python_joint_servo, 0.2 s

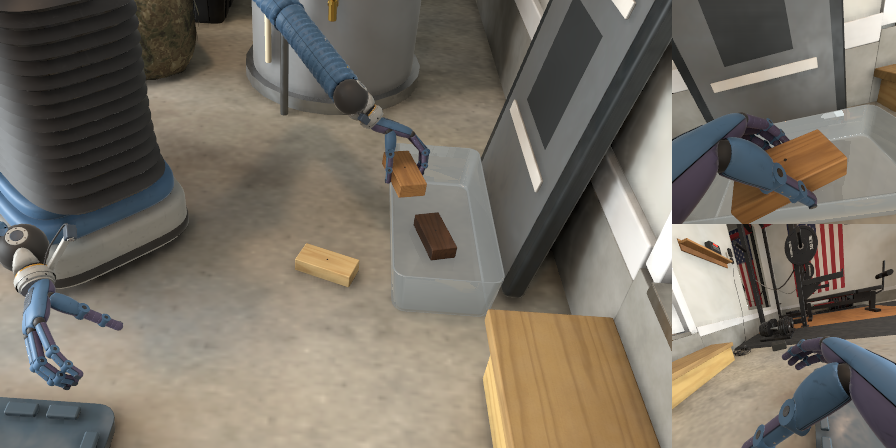R joints 25 41 -38 111 -43 -52 145, 719 -261 309, 77 39 -50, 55 -80 23, 116, tips 15 -27 139, 23 111 142, 6 111 142, -11 112 137. L joints 2 47 -2 103 -7 -43 109, 611 615 213, 50 -15 -85, -47 -87 -12, 70, tips 15 2 146, 22 -83 143, 6 -83 143, -11 -83 137. Torso joints 62. Camera 1478 -483 1191, -54 54 -64, 67 74 5
right.servo_j([0.437, 0.719, -0.658, 1.933, -0.744, -0.907, 2.530])
right.gripper.move(0.116)
right.move_thumb(0.015, -0.027, 0.139)
right.move_index(0.023, 0.111, 0.142)
right.move_middle(0.006, 0.111, 0.142)
right.move_ring(-0.011, 0.112, 0.137)
left.servo_j([0.032, 0.820, -0.029, 1.791, -0.116, -0.751, 1.903])
left.gripper.move(0.070)
left.move_thumb(0.015, 0.002, 0.146)
left.move_index(0.022, -0.083, 0.143)
left.move_middle(0.006, -0.083, 0.143)
left.move_ring(-0.011, -0.083, 0.137)
torso.move(0.062)

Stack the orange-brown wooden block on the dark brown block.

right.servo_j([0.436, 0.719, -0.658, 1.933, -0.744, -0.906, 2.531])
left.servo_j([0.141, 0.860, -0.079, 1.686, -0.038, -0.709, 1.862])
left.gripper.move(0.055)
left.move_thumb(0.016, -0.014, 0.148)
left.move_index(0.022, -0.070, 0.141)
left.move_middle(0.006, -0.074, 0.141)
left.move_ring(-0.011, -0.079, 0.137)
